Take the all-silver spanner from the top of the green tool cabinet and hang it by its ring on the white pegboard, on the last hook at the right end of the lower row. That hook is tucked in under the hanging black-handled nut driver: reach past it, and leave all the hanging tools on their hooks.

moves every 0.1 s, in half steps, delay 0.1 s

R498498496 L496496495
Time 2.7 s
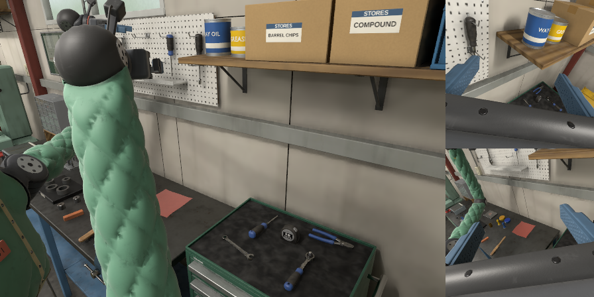C523 R452520405492519598600499508110e470622299 L408501561598517510510503401110e329607593

L500504486500502503500
L507514469499504504500
L516526450499506509500
L524538438498510513500
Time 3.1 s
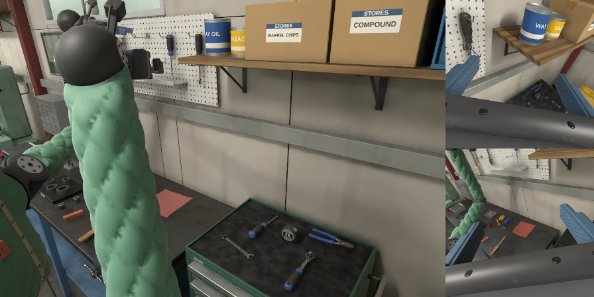C523 R452520405492519598600499508110e470622299 L410503557598520508508503400110e329607593

L529552430499512516500
L538566429500514517500
L543576432500514517500
L547582436499516519500
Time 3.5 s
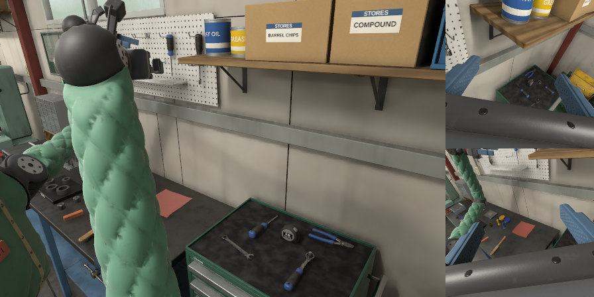C523 R452520405492519598600499508110e470622299 L418516543595531500499503400110e329606593

L547582443500516517500
L547586447502516518500
L546586452501514516500
L547586454501514516500
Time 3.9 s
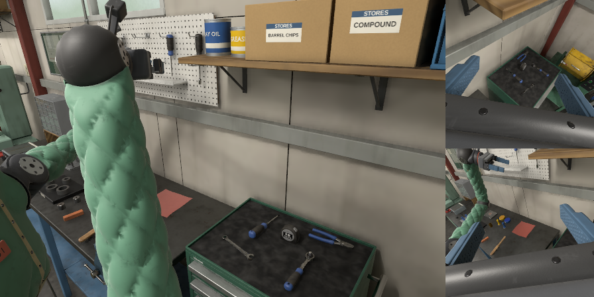C523 R452520405492519598600499508110e470622299 L428535532590543490487502401110e334612593

L547588457502514514500
L547590460502514514500
L547588464502514514500
L548590466502514514500
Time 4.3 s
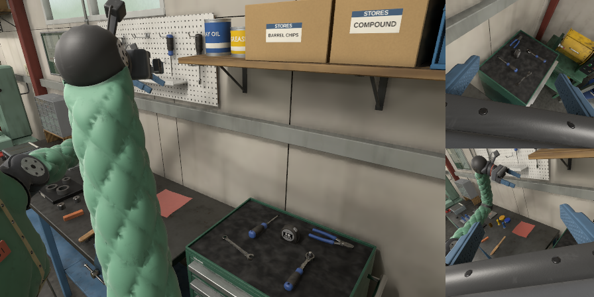C523 R452520405492519598600499508110e470622299 L439554524583553482477502403110e340621592

L547590467504514512500
L548590470504514512500
L547592472502514511500
L546590473503514510500
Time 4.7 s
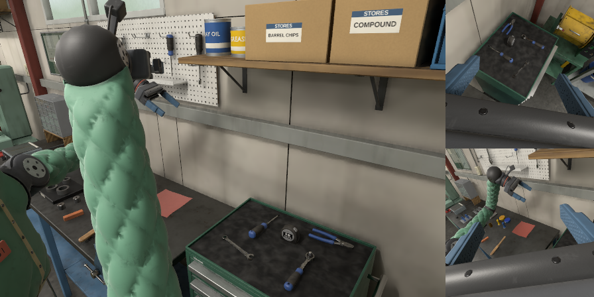C523 R452520405492519598600499508110e470622299 L451575517575561475467501406110e343629591

L547590474503514510500
L546588476504514508500
L546592476504514508500
L546592476504514508500
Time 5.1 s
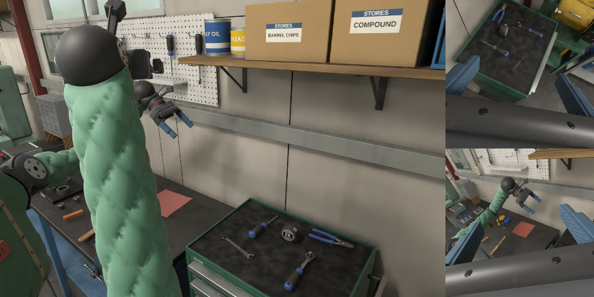C523 R452520405492519598600499508110e470622299 L461595512568566469457501410110e347637589

L549592476504514508500
L545590478503514507500e537552479
L547590479503512507500e538558478
L545592478504514505500e537558475
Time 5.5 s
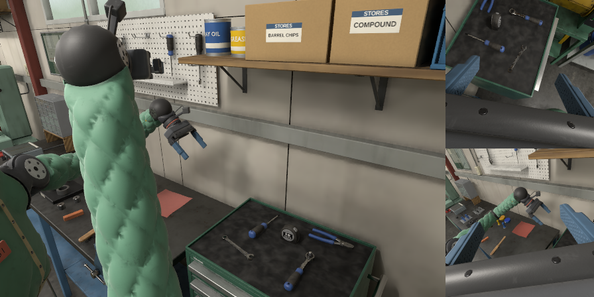C523 R452520405492519598600499508110e470622299 L472615508560571463448500415110e351645586

R495496497 L545592478504514505500e536560474
L545594478502514504485
L545592478503512502500
L545594478503514502470
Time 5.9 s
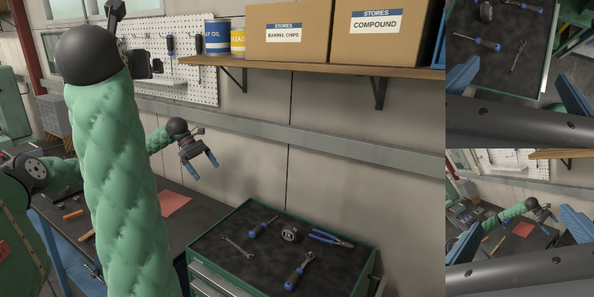C523 R452520405492519598600499508110e470622299 L483636504554574459439500421110e357656582

L543592477503514502500
L540592477502512504479
L539590476502512501500
L538590473502512501485
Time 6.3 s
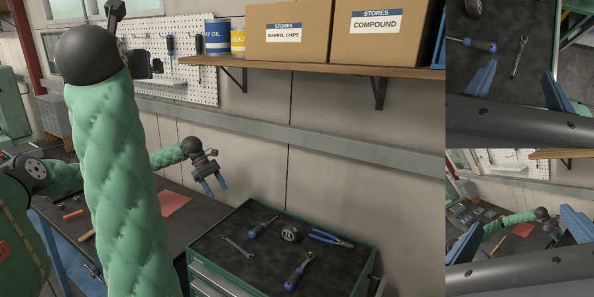C523 R452520405492519598600499508110e470621299 L493657499548576455432500427065e363666576

L533582474502512501500e533552460
L529572476500510500500
L520556478500508500500
L514540483501506498500
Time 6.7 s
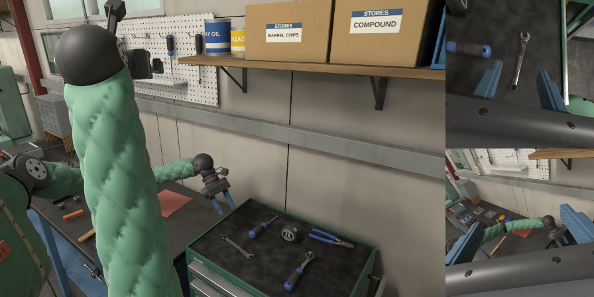C523 R452520405492519598600499508110e470621299 L500674494543576451426500433050e367675569

L505522489501504498500
L501506496
hold
hold
hold
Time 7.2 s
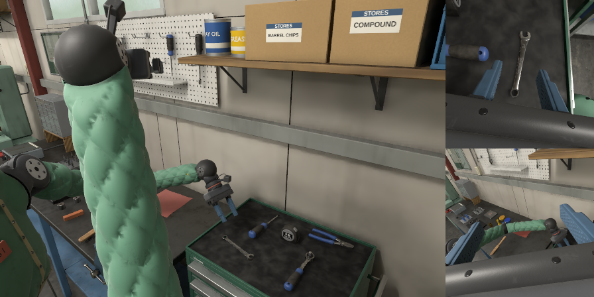C523 R452520405492519598600499508110e470621299 L501679492542576451424500435050e368678567

hold
L497496498
L495494497
hold
L497494498
hold
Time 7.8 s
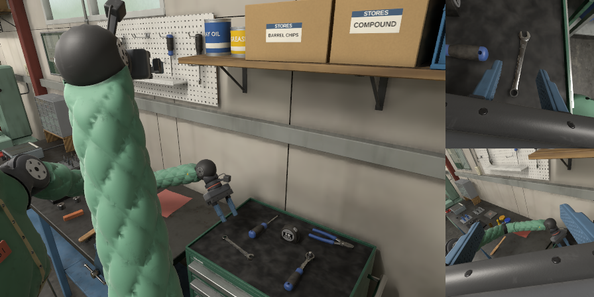C523 R452520405492519598600499508110e470621299 L501679492542576451424500435050e368678567

hold
L507512483500500500490
L517528468
L524540458
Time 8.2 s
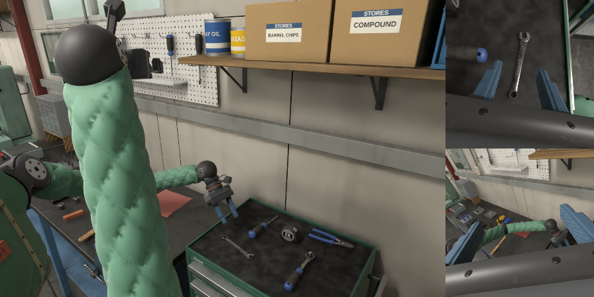C523 R452520405492519598600499508110e470621299 L502681490542576451424500435047e369679566

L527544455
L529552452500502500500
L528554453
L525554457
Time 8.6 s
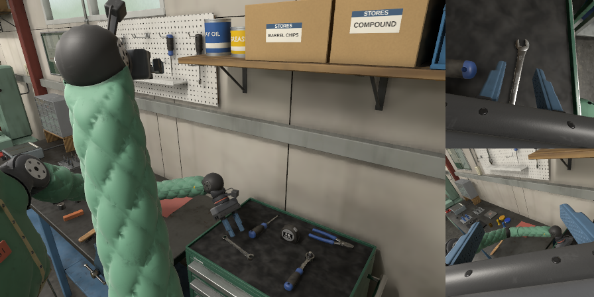C523 R452520405492519598600499508110e470621299 L509691481542576450423500436040e375685560

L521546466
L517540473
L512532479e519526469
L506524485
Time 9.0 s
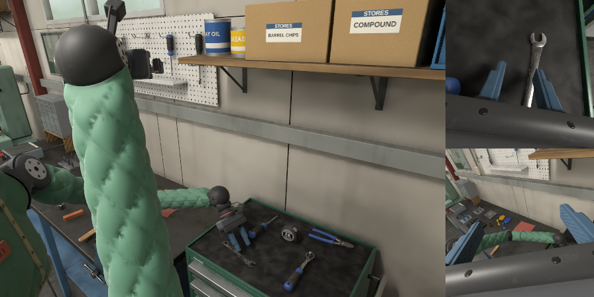C523 R452520405492519598600499508110e470621299 L514702474542576450423500436040e379691553

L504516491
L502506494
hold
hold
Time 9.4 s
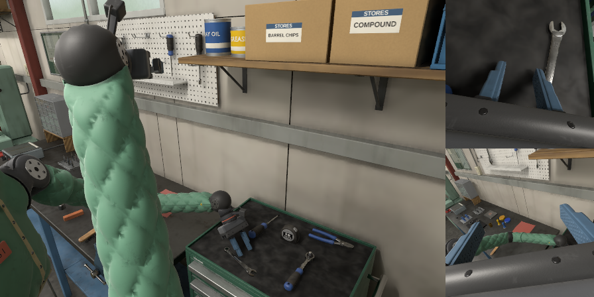C523 R452520405492519598600499508110e470621299 L515705473542576450423500436040e379693551

hold
L497476490500502500500
L498456479500504500500
L499454456500504500500
L500466437500506500500
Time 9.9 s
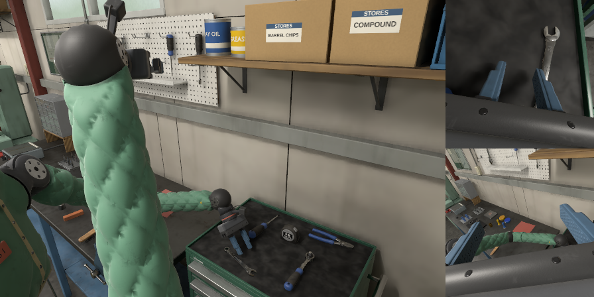C523 R452520405492519598600499508110e470621299 L515701471541576449422500437040e381692551

L499490431500506500500
L500508434500504500500
L499524453500504500500
L497530469
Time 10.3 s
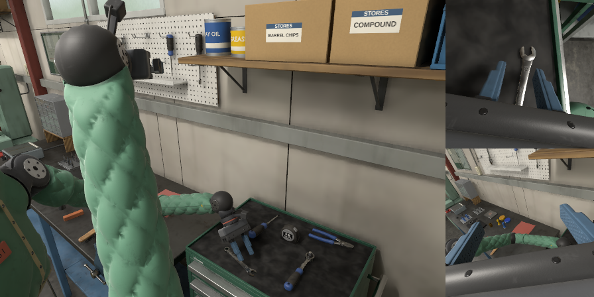C523 R452520405492519598600499508110e470621299 L515699458539576448420500440040e388694545

L496526485e503518478
L497518493e504514481
hold
L498500499
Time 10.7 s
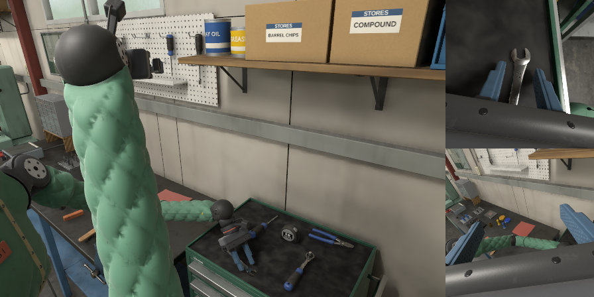C523 R452520405492519598600499508110e470621299 L515705454538576447419500441040e387697542

hold
hold
L498496499500500500460
hold
hold
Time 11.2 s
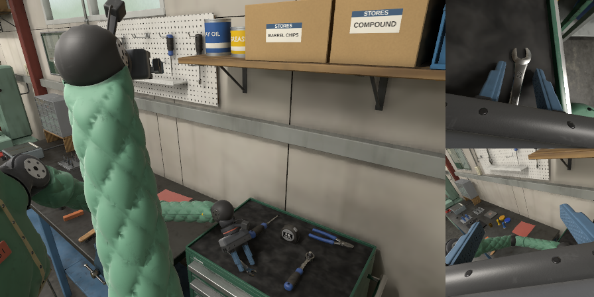C523 R452520405492519598600499508110e470621299 L515705454538576447419500441040e387697542

L498498496
hold
hold
L498496499
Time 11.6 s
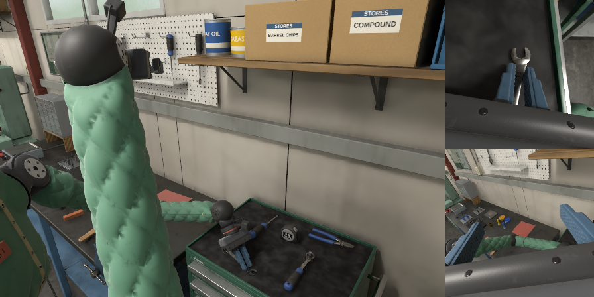C523 R452520405492519598600499508110e470621299 L515705454538576447419500441014e387697542

L497484500
L496470502
L493452503
L492440504
L492436504
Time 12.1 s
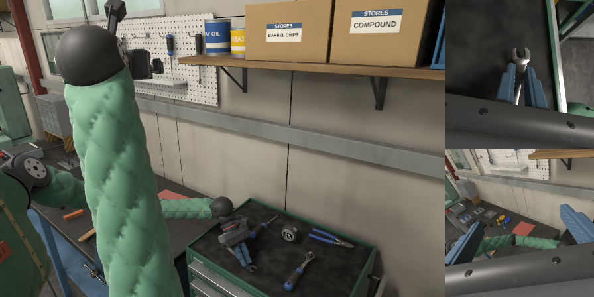C523 R452520405492519598600499508110e470621299 L515700454539576447420500441014e388695543

L492438504
L495458504
L497482500
hold
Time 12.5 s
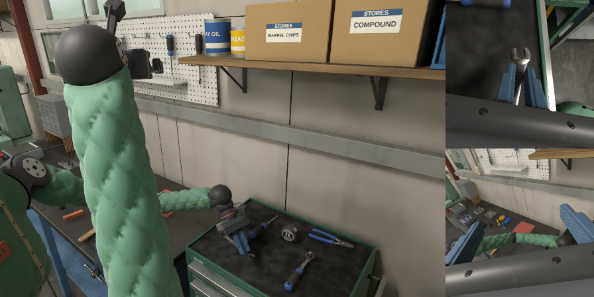C523 R452520405492519598600499508110e470621299 L513689456538576447419500441014e391691546

hold
hold
L488474496504502498500
L479448495505504496500e514490500
L468428500505506493500
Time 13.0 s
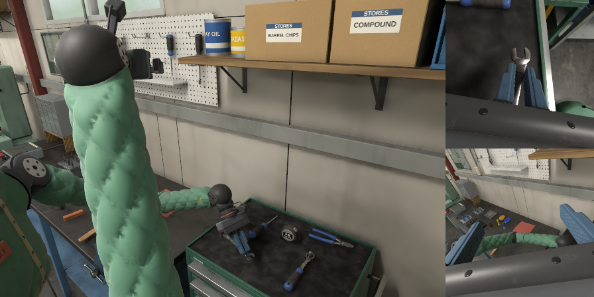C523 R452520405492519598600499508110e470621299 L513687456538576448419500441014e391690546

L459418503506508492500
L450410512509510491500
L447408517509510491500
L443408526507510493500
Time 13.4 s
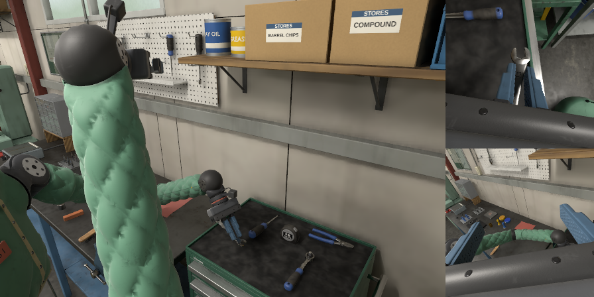C523 R452520405492519598600499508110e470621299 L505671457540576449416508446014e391684551

L441410529507512493500
L440416534507512493500e486462534
L439416538509510491500e483462535
L437418541509510491500
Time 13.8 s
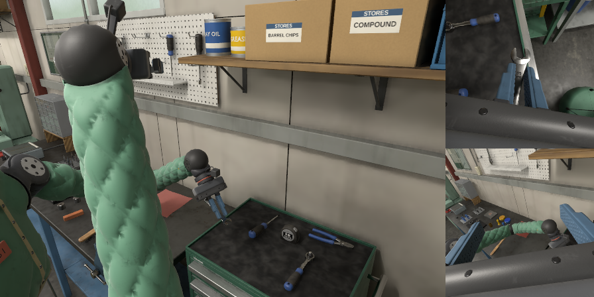C523 R452520405492519598600499508110e470621299 L493653464541577450413516453014e388675561

L437420544509512491500
L437422549509512494500
L438424550509510494500
L442424552509510494500
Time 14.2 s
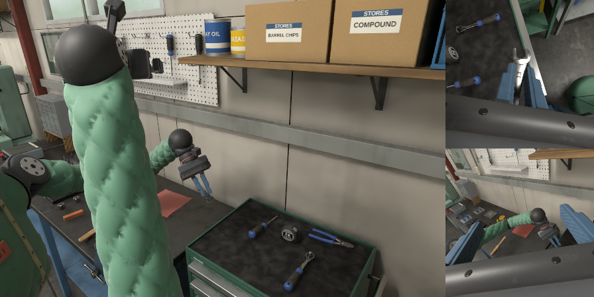C523 R452520405492519598600499508110e470621299 L480636473542577452411524461014e380664571

L441426554509510494500
L441426556511510495500e464454531
L442426559512512494500
L443428560511512495500
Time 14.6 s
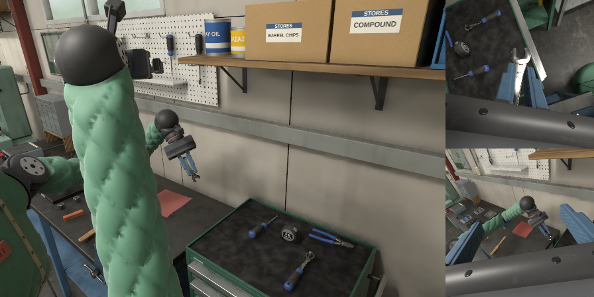C523 R452520405492519598600499508110e470621299 L467621486542578455410531469014e370652580

L444428563511510495500
L444428566511510495500
L447432565511512495500
L450432568512512496500
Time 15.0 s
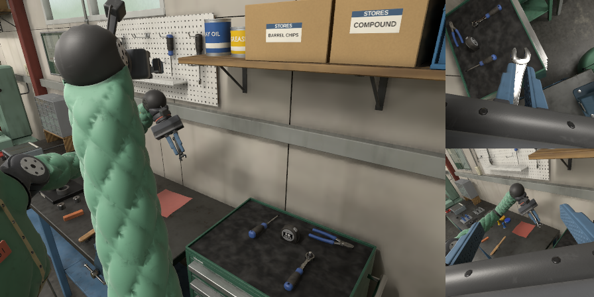C523 R452520405492519598600499508110e470622299 L456606499542580457409537479014e358640587

L451430570512510496500e468462511
L452430572511510498500
L457430572513510499500
L462430576513512499500
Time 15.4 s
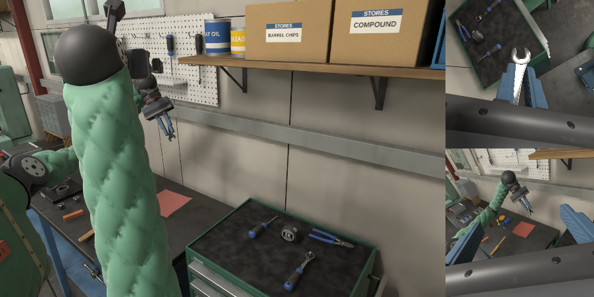C523 R452520405492519598600499508110e470622299 L446592515541582461409541490014e348631590

L466430576513512499500
L469428579513512499500
L476430576513510499500
L485442563512508501500e481440506
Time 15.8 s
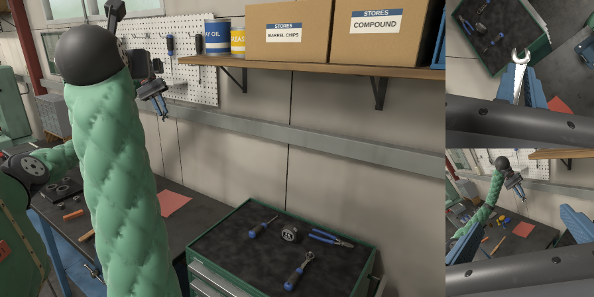C523 R452520405492519598600499508110e470622299 L439577531538585465409542502014e342621592

L494454547509506501500e489452505
L499458540507506500500e522484500
L501462537506506499500e555508495
L505470531506506499500e563516493
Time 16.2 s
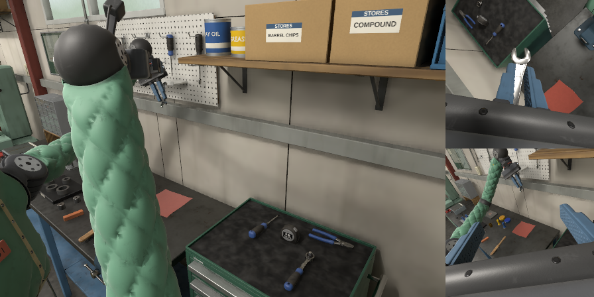C523 R452520405492519598600499508110e470622298 L437567543536588468409541510014e339611593

L507474525507504500500e549508496
L507476522506504502500e534490497
L505472521504504501500e517480500
Re501506506 L505472518506504499500e503470500
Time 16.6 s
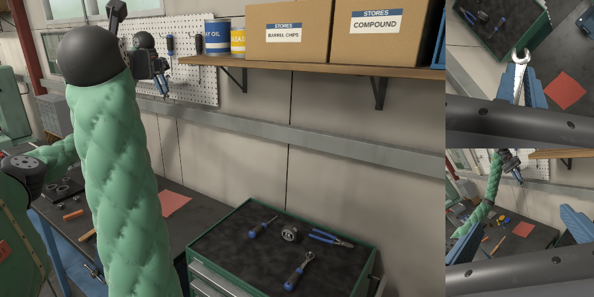C523 R452521405492519598600500508110e470622299 L439562550534589470409540514014e347611592

Re501510506 L505474518e503472500
Re501506506 L509474519503502500500e508472499
L515478518504504501500e510472497
L517480517504504501500e512470496
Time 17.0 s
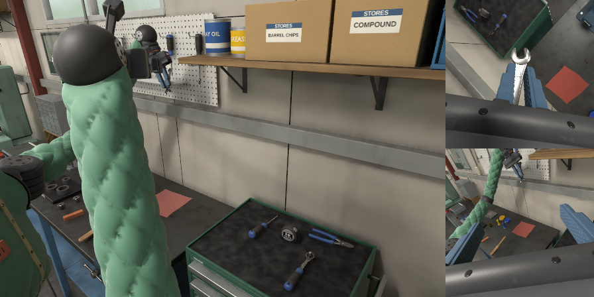C523 R451520405492519598600499508110e470622298 L441556555533590472410539518014e346604592

L517478514504504501500e512472496
L514478515504504501500e512472496
L514476515504504501500e512472496
L520476514504504501500e513466495
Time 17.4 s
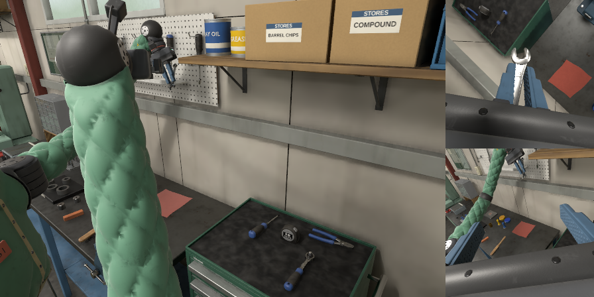C523 R452520405492519598600499508110e470622298 L446553559531591473410538522014e347597592

L524478514506504499500e519468494
L522478513506504499500e522472493
L517482507504502501500e519474494
L512488504e513480495
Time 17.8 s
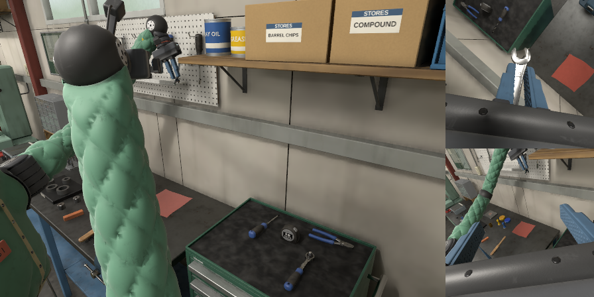C523 R452520405492519598600499508110e470622298 L450549563530592475411537526014e349590591

L509490501503502500500
L503492500
hold
L497494498
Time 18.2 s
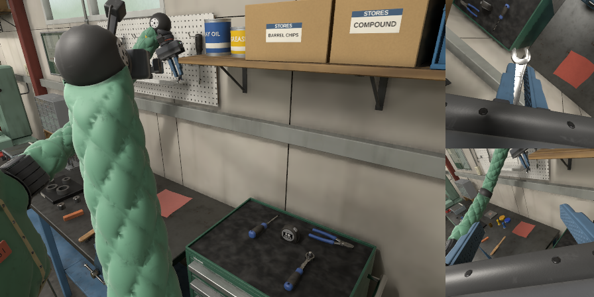C523 R452520405492519598600499508110e470622298 L453548564530593476411536528014e351588590

hold
hold
hold
L497496493
hold
